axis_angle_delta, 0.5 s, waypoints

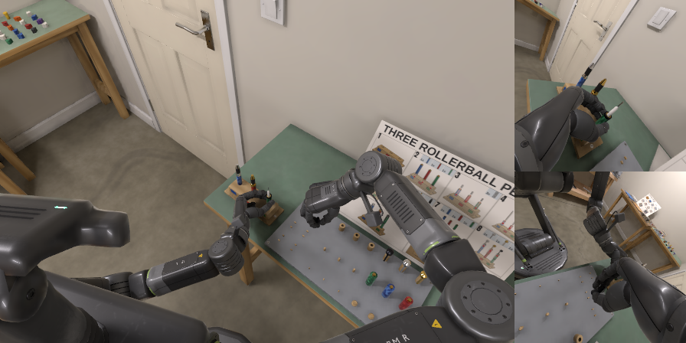R 444 -254 121, 0 0 -100, -24 97 0, 5, tips 15 36 124, 24 55 125, 6 56 125, -10 42 56, -22 42 51. L 512 -101 59, 73 -61 -31, -65 -76 0, 10, tips 15 -33 124, 24 -57 125, 6 -58 126, -10 -43 56, -22 -42 51. Base. Camera 17 -259 868, 57 21 -79, 29 -96 -5

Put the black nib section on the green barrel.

right position: 2.7 5.5 2.6; rotation: 0.00 0.01 1.00 34.6; gripper: 0.0; thumb: 0.1 1.0 -0.3; index: -0.1 -0.5 -0.2; middle: 0.0 -0.5 -0.2; ring: 0.0 0.0 0.0; little: 0.0 0.0 0.0
left position: 0.0 0.0 -0.1; gripper: 0.0; thumb: 0.1 -1.1 -0.3; index: -0.1 0.5 -0.2; middle: 0.0 0.7 -0.3; ring: 0.0 0.1 0.0; little: 0.0 0.0 0.0
base: 0.0 0.0 0.0
